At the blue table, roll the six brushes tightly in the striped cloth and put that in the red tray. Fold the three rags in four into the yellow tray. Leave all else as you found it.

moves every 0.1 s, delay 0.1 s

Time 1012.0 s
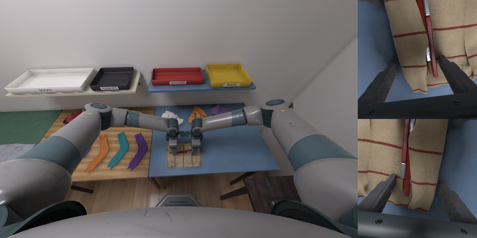C552 R521702338497600497500503600085e594591324 L489702338503600497500497400082e412598326 E500552

R500499499500500500500 L500499499499500500496
R500499499500500500496 L500499499
L500499499500500500496
R500499499499500500496
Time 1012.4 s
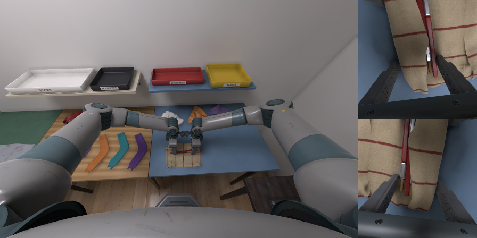C552 R521702338497600496500504600077e594591324 L489702338503600496500496400074e412598326 E500552

L499499500500500500496
R499499500499500500496 L499499501
R499499501 L500499502499500500496
R499499502500500500496
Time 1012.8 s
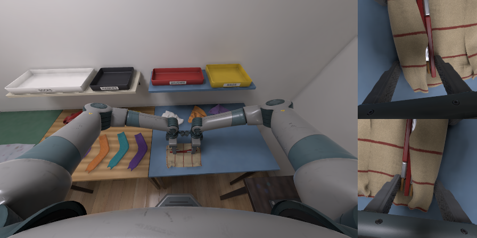C552 R521701338497600495500505600069e594591324 L489702338503600496500496400066e412598326 E500552

R500500502 L500499501500500500496
R500500502500500500496 L499499501500500500500
L499499501500500500496
R500499501500500500496 L500499501
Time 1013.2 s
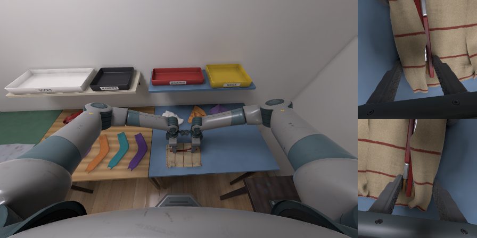C552 R521702339497600495500505600060e594591324 L489702339503600495500495400058e412597326 E500552

L500499501500500500496
R500499500500500500496
L500499499500500500496
R500499499500500500496
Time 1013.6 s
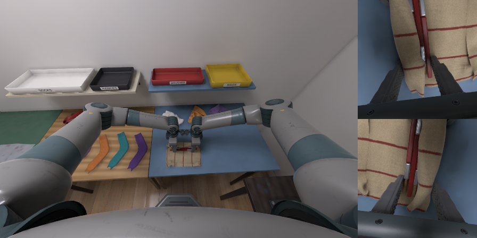C552 R521701340497600495500505600055e593591324 L489701339503600495500495400053e412597326 E500552

L500499499500500500496
hold
hold
hold
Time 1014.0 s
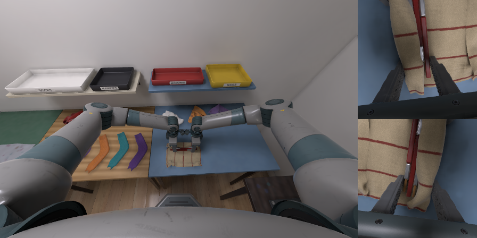C552 R521701340496600495500505600055e594591324 L489701339503600495500495400050e412597326 E500552

L500500499501500500496
R500499499504500500500 L499499499504500500500
R500498500508500500500 L499498499507500500500
R500496500511500500500 L499496500511500500500
